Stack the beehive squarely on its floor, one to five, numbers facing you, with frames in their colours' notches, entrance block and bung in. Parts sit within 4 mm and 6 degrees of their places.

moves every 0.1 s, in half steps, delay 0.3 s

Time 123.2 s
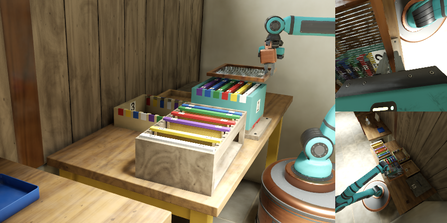C518 R622589678501600501589499455018

R438514404
R452518422
R465516443
R480510465
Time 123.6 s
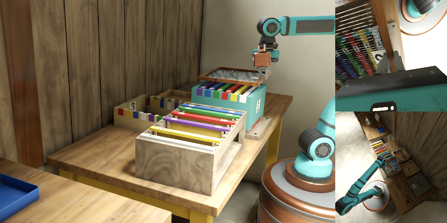C518 R609590658501600501590499455018

R489504483
hold
hold
R500496500501500504500
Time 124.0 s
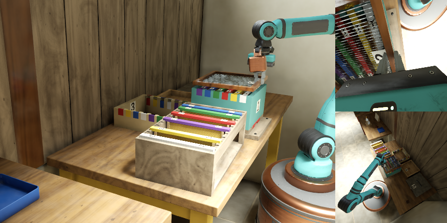C518 R605593650501600500590499456018

hold
R502504499502500506500
R502520499
R502528499502500506500
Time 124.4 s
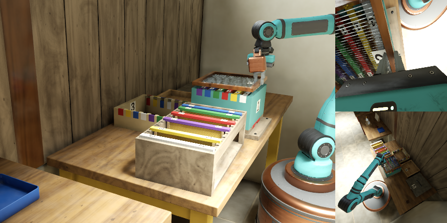C518 R604593650501600500590499456018

R503528501
R501518502
hold
R502500499
